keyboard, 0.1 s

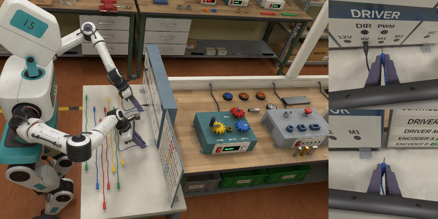R 41 1143 925, 56 82 7, 5 5 -100, 10. L 11 1134 1183, 60 79 -11, 18 -26 -95, 11. Base. Camera 1204, 9 68 72, 99 -13 0

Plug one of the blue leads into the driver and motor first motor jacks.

R> r8 w14 i3 q2 x9 L> x11
